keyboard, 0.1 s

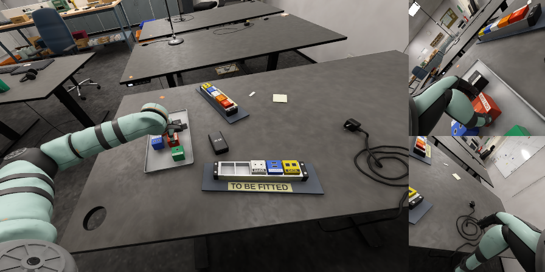R 389 321 134, 0 100 0, 42 0 91, 81, tips 13 -10 103, 18 89 104, 3 90 105. L -187 461 442, 0 100 0, 19 0 -98, 36, tips 13 -13 105, 18 -61 105, 3 -61 105. Base. Camera 501, -10 73 68, 99 13 0

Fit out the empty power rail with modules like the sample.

L> a1 r5 x15
